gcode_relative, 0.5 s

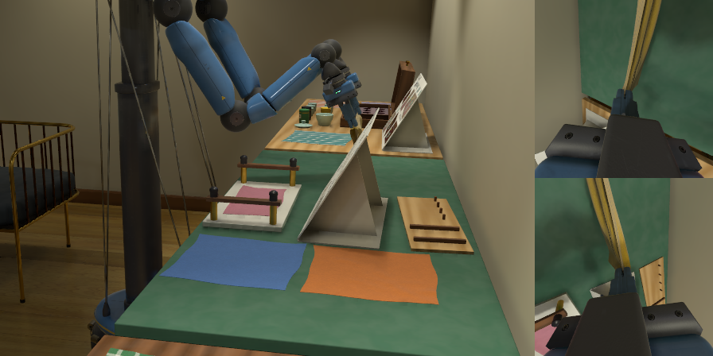R 607 -99 995, 44 0 -90, 90 -1 44, 2. L 610 126 996, 44 -1 -90, -90 1 -44, 2. Base. Camera 692 -2071 1338, -17 95 -26, 98 18 2

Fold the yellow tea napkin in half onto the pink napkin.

T1 G91 G1 X-47.2 Y-1.5 Z34.3 A0.0 B-9.4 C0.8 S0.0
T2 G91 G1 X-49.3 Y-2.0 Z34.9 A0.4 B-9.5 C0.5 S0.0
